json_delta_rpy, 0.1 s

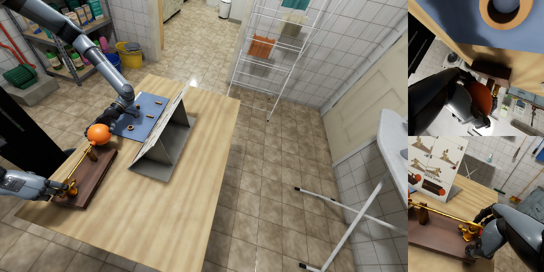R 502 -1 891, -9 25 -96, 95 30 -1, 32, tips 17 13 124, 27 79 125, 6 44 75, -13 40 67. L 420 230 881, 67 -72 20, 54 65 53, 82, tips 17 1 124, 28 -95 125, 6 -100 124, -17 -94 121. Base. Camera 978 66 1510, -27 56 -78, 81 57 13

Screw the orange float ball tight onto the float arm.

{"left": {"position": {"x": 0.7, "y": 0.2, "z": 1.8}, "rotation": {"roll": 5.0, "pitch": -10.1, "yaw": -0.4}, "grip": 0.70}}
